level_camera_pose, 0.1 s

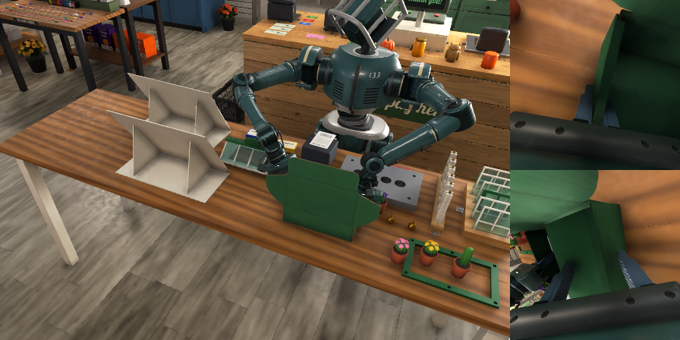R 135 874 1005, 46 80 -38, -74 58 33, 69. L 342 936 912, -14 93 -33, -91 0 40, 9. Base. Camera 960, 0 62 79, 100 0 0
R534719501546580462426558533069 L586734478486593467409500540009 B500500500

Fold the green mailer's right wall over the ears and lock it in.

R536719501536585462421550536051 L585736478485593466409500540000
